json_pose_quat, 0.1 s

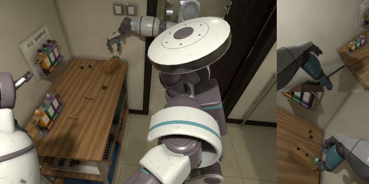R 612 -736 998, -1 0 -100, 99 -16 -1, 45, tips 21 25 154, 34 90 155, 9 91 154. L 607 307 1307, 0 0 -100, -100 0 0, 119, tips 21 14 152, 30 -130 154, 6 -130 154. Base. Camera 157 497 1761, 14 -70 -70, -98 -20 1
{"right": {"position": [0.612, -0.736, 0.998], "rotation": [0.001, -0.762, -0.647, 0.004], "gripper": 0.045, "thumb": [0.021, 0.025, 0.154], "index": [0.034, 0.090, 0.155], "middle": [0.009, 0.091, 0.154]}, "left": {"position": [0.607, 0.307, 1.307], "rotation": [0.000, -0.708, 0.706, -0.002], "gripper": 0.119, "thumb": [0.021, 0.014, 0.152], "index": [0.030, -0.130, 0.154], "middle": [0.006, -0.130, 0.154]}, "base": [0.000, 0.000, 0.000]}

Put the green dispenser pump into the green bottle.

{"right": {"position": [0.610, -0.739, 0.980], "rotation": [0.000, -0.763, -0.646, 0.005]}, "left": {"position": [0.608, 0.307, 1.307]}}
